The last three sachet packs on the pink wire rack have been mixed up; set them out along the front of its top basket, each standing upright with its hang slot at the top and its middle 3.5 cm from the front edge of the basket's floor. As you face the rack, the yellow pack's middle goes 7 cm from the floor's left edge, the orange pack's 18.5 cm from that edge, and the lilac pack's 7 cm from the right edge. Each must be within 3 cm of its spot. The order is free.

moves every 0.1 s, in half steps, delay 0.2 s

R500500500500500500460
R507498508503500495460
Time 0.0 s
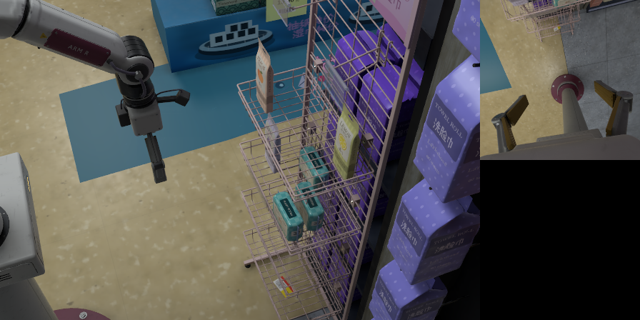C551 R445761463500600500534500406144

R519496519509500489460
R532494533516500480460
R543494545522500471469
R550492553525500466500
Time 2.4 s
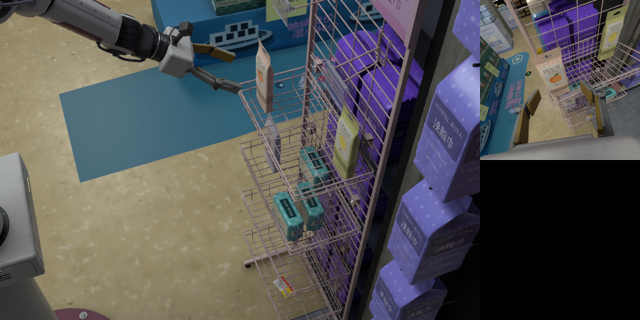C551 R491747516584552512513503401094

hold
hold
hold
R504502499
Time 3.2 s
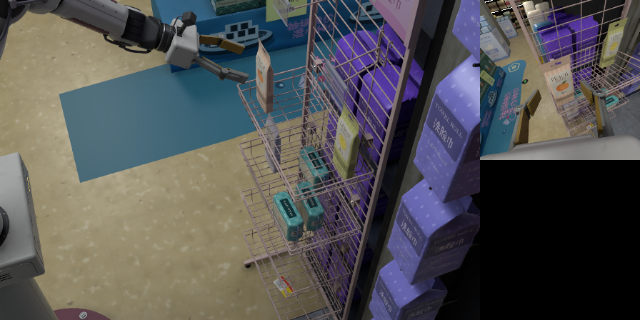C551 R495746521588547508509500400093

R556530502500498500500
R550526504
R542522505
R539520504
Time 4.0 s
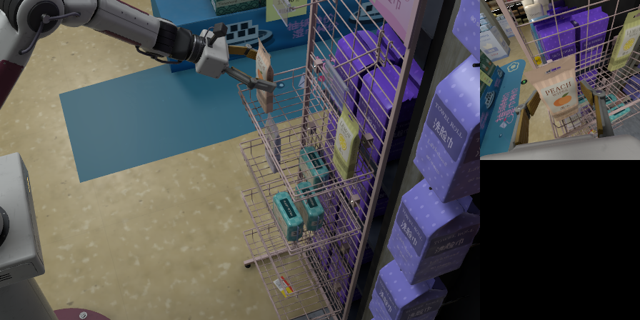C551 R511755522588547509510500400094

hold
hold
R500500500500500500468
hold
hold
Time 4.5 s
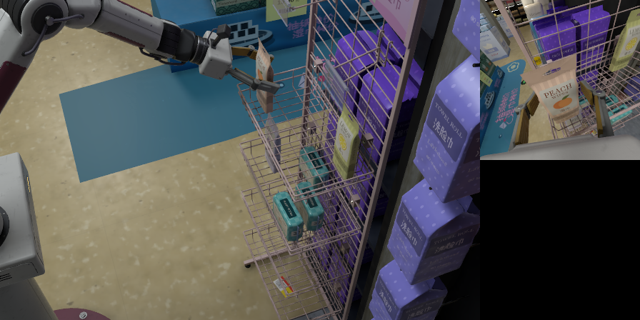C551 R513756522588547509510500400094

hold
hold
hold
R500494500
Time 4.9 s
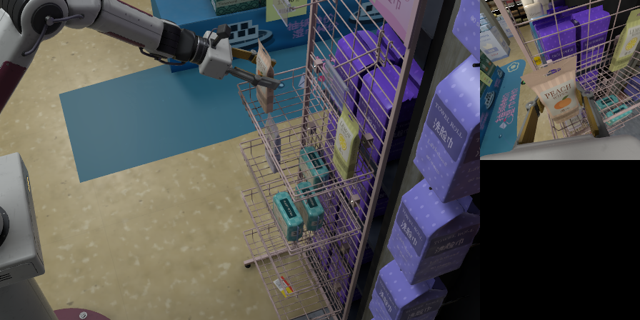C551 R513756522588547509510500400062

R500486500
R502476493
R506472481499500498500
R511470458497500499500
R519474437
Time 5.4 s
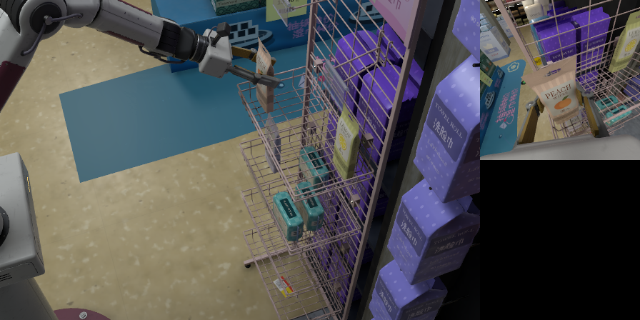C551 R513753522588547509510500400062

R524478414
R528486396
R529492387
R529502387502500499500
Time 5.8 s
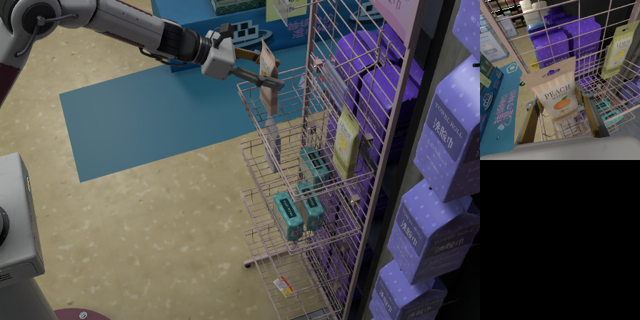C551 R516749513588547508510499401062

R525510399
R519516418
R513518445501500502500
R508522468
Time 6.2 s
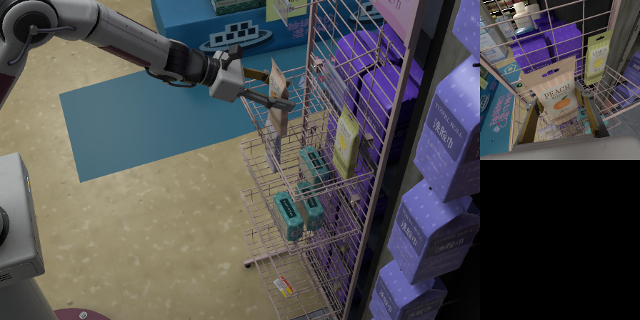C551 R521749494588546509510500401062

R504520486
R501514496500502500500
hold
hold
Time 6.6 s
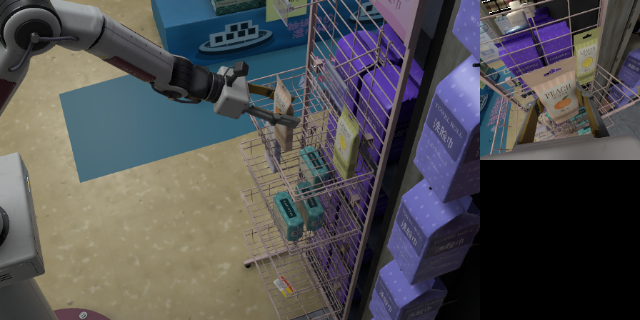C551 R522753487588547509510500401062

hold
hold
hold
R500502500
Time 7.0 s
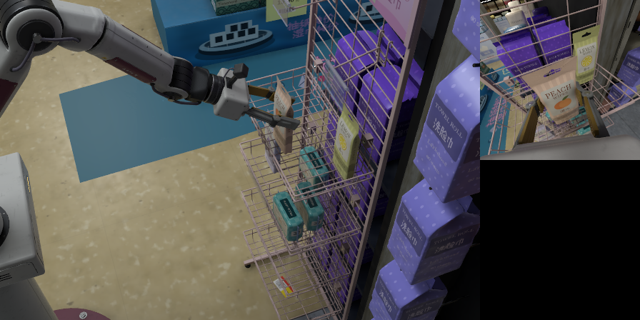C551 R522753487588547509510500400062

R500506500
R500510500
R500512500
R500510500
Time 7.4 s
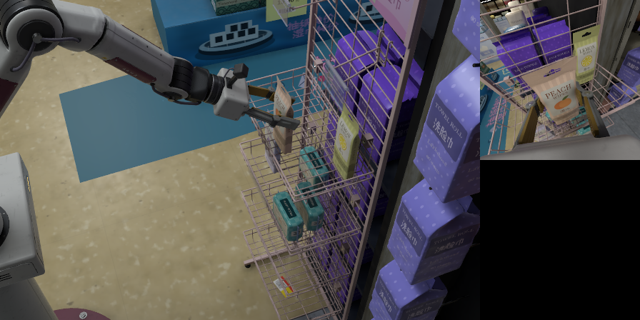C551 R522753487588547509510500400062

R500508500500500500503
R500506500
R500506500500500500505
R502504499
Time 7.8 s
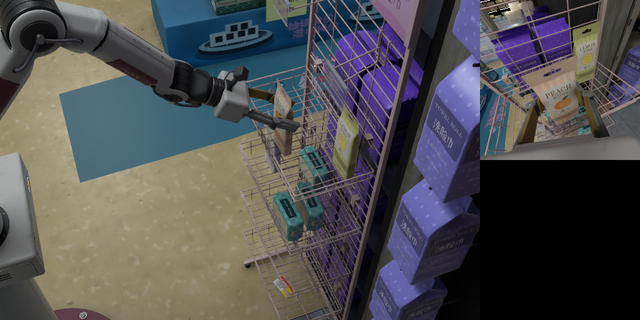C551 R522755487588547508510500400062

R504502501500500500508
hold
hold
hold
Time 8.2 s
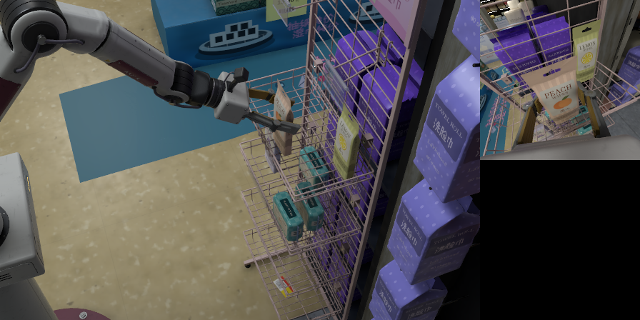C551 R523756487588547508510500400070

hold
R503500501
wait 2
R497500499
R496500499
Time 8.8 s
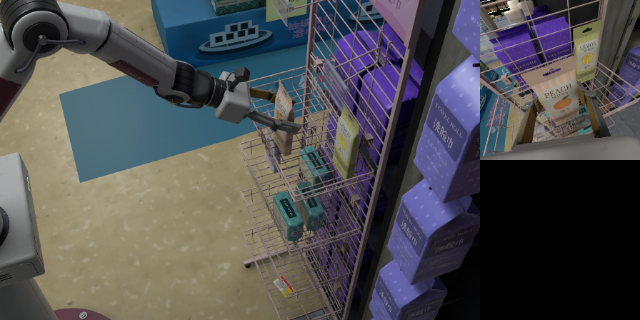C551 R523756487588547508510500400070

hold
hold
hold
hold
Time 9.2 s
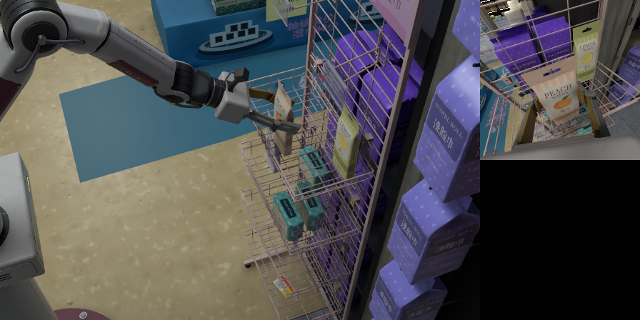C551 R523756487588547508510500400070

R502500499
hold
hold
hold
R497500499
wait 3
R498500501500500500503
hold
R500500500500500500507
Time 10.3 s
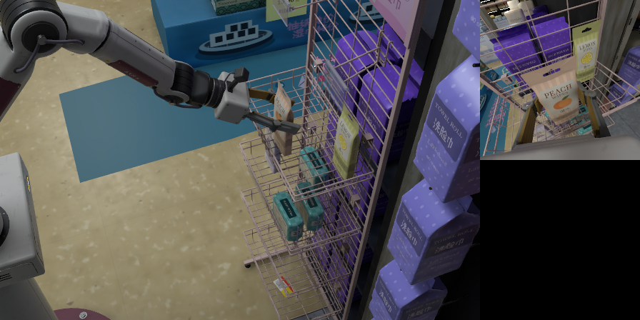C551 R523756487588547508510500400070

hold
hold
hold
hold
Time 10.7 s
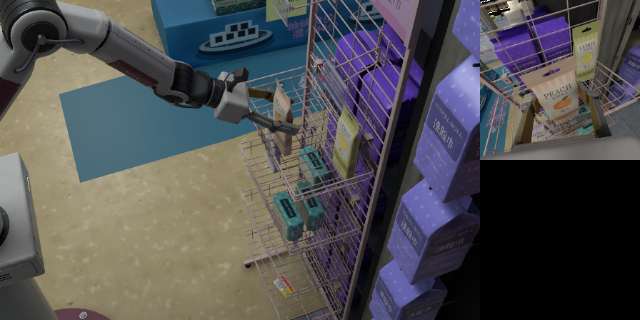C551 R523756487588547508510500400077

hold
hold
hold
hold
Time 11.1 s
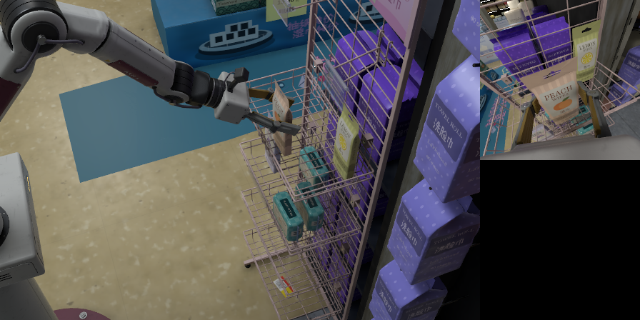C551 R523756487588547508510500400077

hold
hold
hold
hold
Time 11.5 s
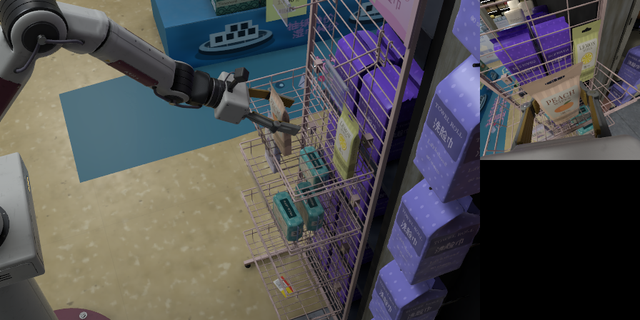C551 R523756487588547508510500400077

hold
hold
hold
hold
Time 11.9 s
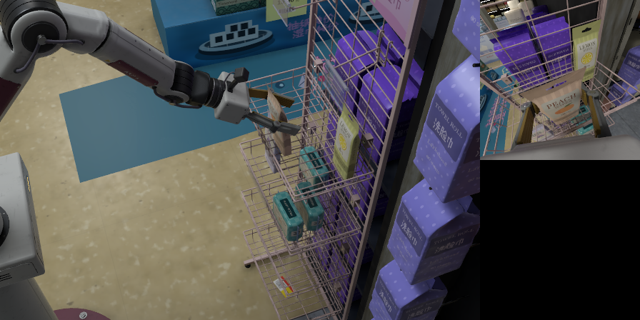C551 R523756487588547508510500400077

hold
hold
hold
hold
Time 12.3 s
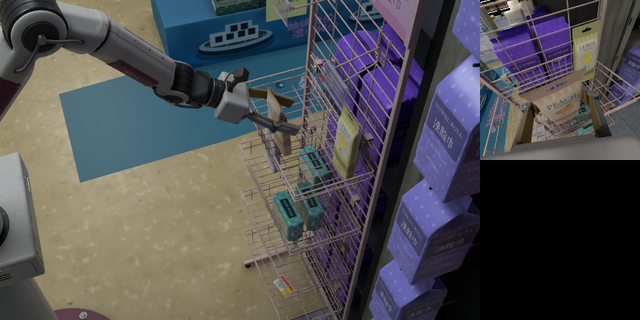C551 R523756487588547508510500400077

hold
hold
R503500503
R508500504
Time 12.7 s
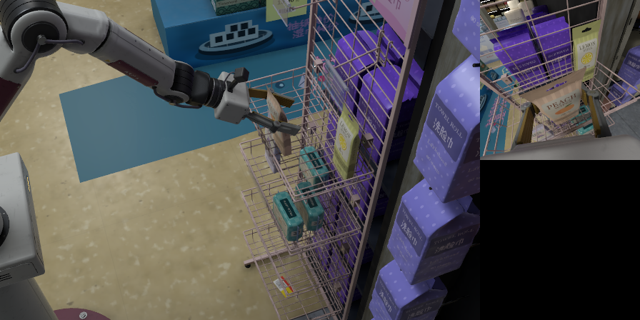C551 R523756487588547508510500400077

R512500504
R514500504
R512500504
R510502505
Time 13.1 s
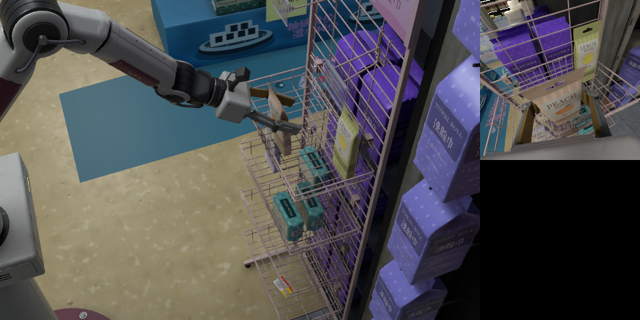C551 R524756487588547508510500400077

hold
hold
R502498499
R502498499500500500493
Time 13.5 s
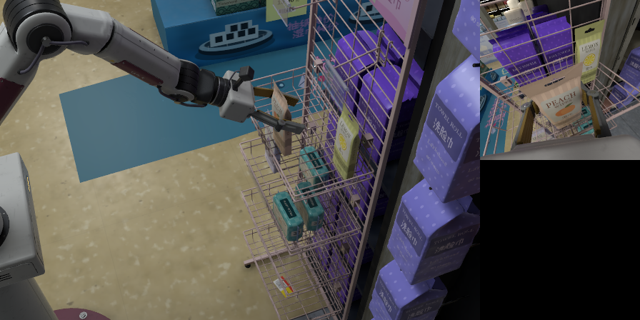C551 R525756488588547508510500400077

hold
hold
hold
hold
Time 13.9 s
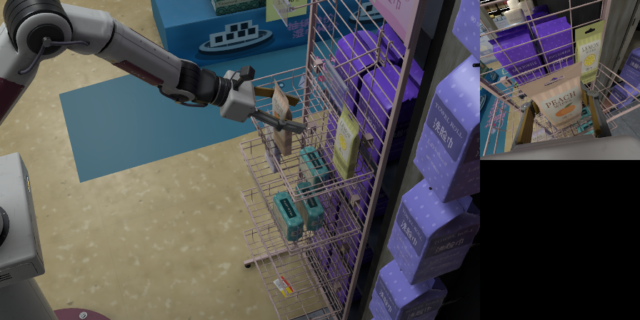C551 R526756488588547508510500400076

R501500497
R501500496
hold
hold
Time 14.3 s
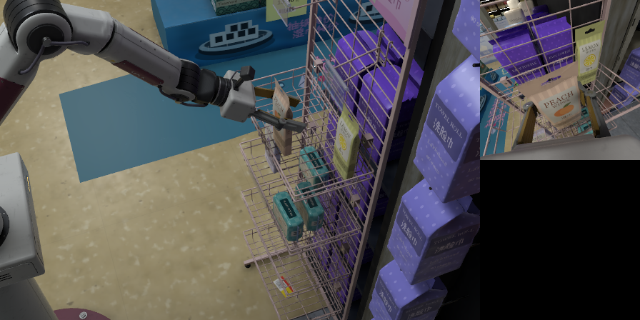C551 R526756488588547508510500400070

R499500498
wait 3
R503500501
R505500503
hold
hold
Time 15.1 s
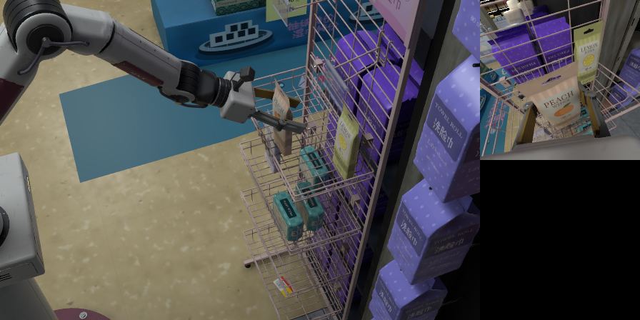C551 R526756487588547508510500400070

hold
R500500500500500500503
hold
R500500500500500500507
hold
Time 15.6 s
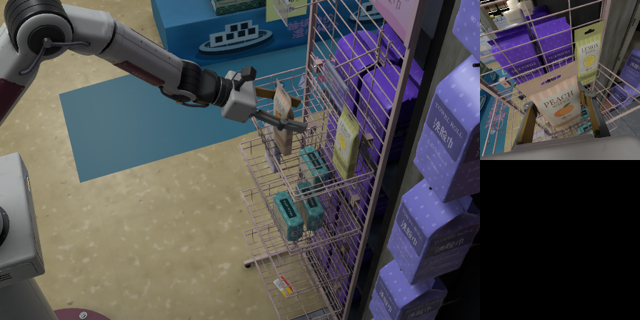C551 R526756487588547508510500400070

hold
hold
hold
hold
R500500500500500500503
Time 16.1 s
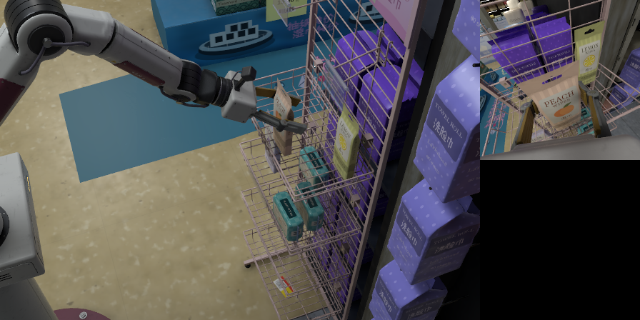C551 R526756487588547508510500400077

hold
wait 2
R500500500500500500497
hold
hold
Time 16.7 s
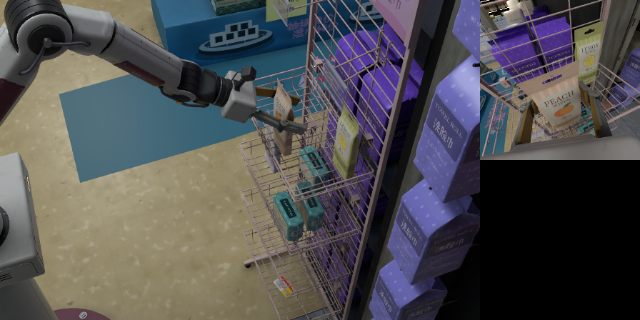C551 R526756487588547508510500400080

hold
hold
hold
hold
R500500500500500500509
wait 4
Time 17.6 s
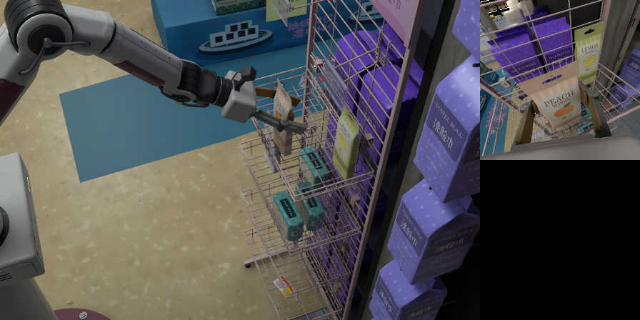C551 R526756487588547508510500400077

hold
R480490498
R447472494
R415454493500498500500
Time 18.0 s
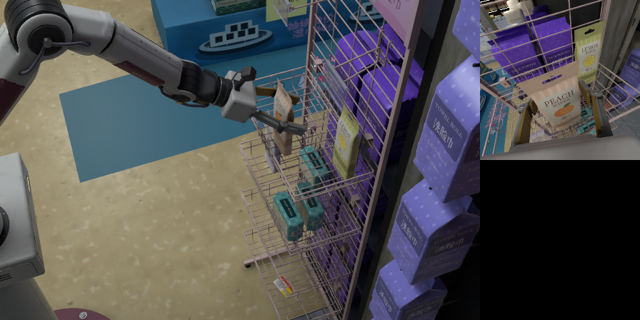C551 R526756487588547508510500400086

R400450491500496500500
R408456485498492501500
R428470476496486501500
R455480460496482501508
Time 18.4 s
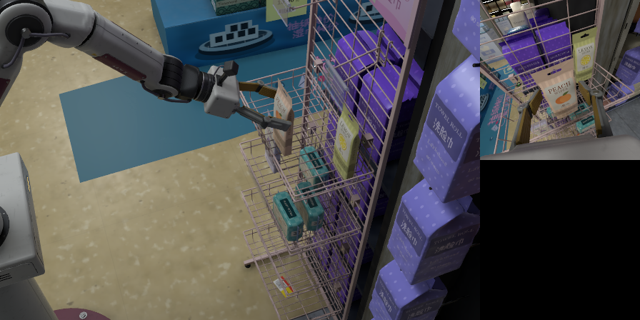C551 R515750486588547509511500401086

R476490447496480499500
R493492437496480499500
R507496434496480499500
R517496433498482501500
